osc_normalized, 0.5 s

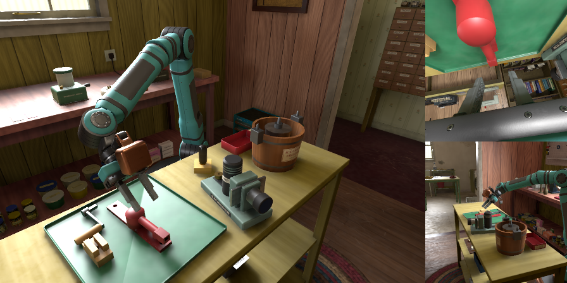R 363 -689 110, 74 -14 -66, 19 98 0, 43. Camera 757 -1060 556, -43 77 -47, 87 49 1

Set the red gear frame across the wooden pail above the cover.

[-0.005, -0.014, -0.021, 0.000, 0.000, 0.000, 0.23]
